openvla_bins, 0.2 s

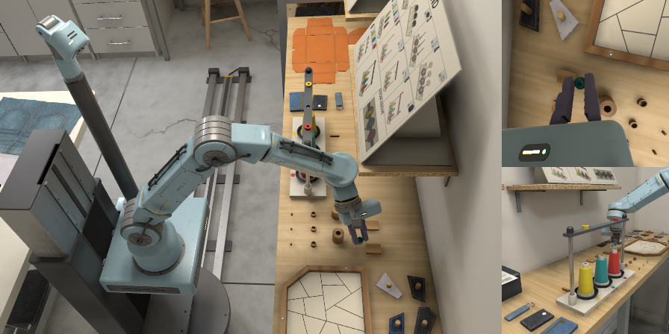R 278 188 1233, 29 92 26, -94 33 -13, 16. Base. Camera 1169, -10 -63 -77

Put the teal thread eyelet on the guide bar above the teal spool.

107 97 123 130 117 113 0 128 128 128
